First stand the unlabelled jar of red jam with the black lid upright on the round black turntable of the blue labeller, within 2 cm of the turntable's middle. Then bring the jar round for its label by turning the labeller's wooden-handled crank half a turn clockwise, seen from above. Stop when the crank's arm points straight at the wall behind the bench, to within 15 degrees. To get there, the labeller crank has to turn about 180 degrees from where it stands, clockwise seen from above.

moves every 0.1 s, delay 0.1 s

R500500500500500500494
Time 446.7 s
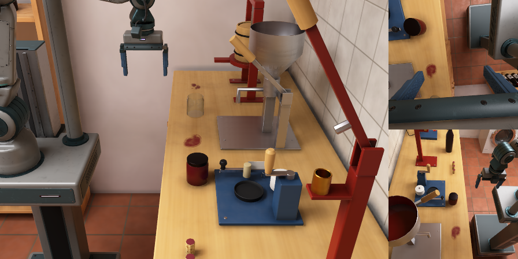C530 R464609528501600500400501499110e380540503

R502502499500499500500
R505507497499498499500
R512515493497495499500
R519525489495491499500
R526533485494488498500
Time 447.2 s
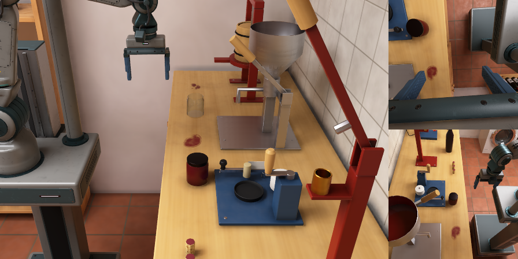C530 R468614526502600497400502494104e383540503

R530537483493487498500
R531538483492487497500
R532539483492486497500
R531540483492486497500
R531540482492486497500
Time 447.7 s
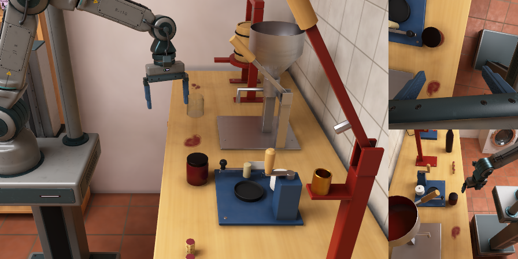C530 R483633517507599485404503471104e398545503

R530540484492485497500
R529541485492485497500
R525541486493486497500
R522539488494488498500
R516531492495491498500
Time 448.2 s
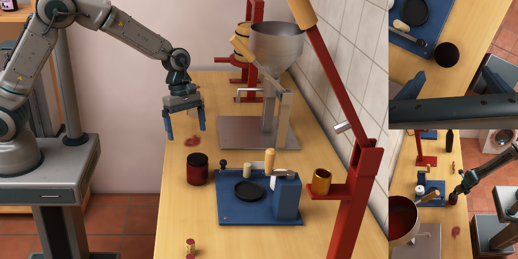C530 R498654509517595475415501448104e414553503

R510521495496494498500
R504511497498497499500
hold
hold
hold
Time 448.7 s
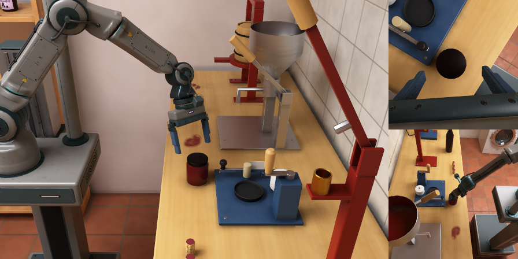C530 R502662507520594472419500441104e420558504

hold
hold
R501506498
R503514496
R506525493
R509533491
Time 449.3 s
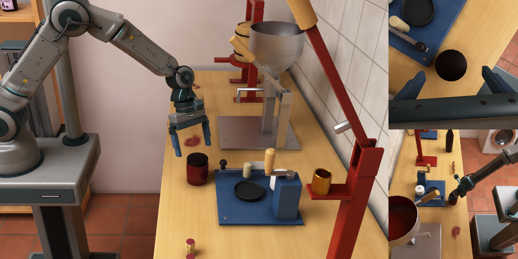C530 R503666506520594472419500441104e422559504

R508532491
R506526493
R504518495
R503513497
R502507498
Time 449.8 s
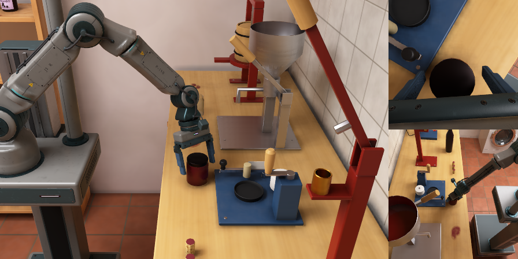C530 R506680503520594472419500441104e430566504

hold
hold
R500500500500500500460
R500500500500500500460
R499500500500500500460
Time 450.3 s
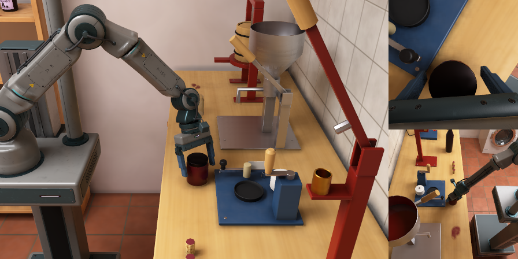C530 R507681502520594472419500441083e431567504

R499500500500500500460
R499500500500500500490
R499500500500500500490
R500500500500500500490
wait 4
R500494499500499500500
R500486498500498500500
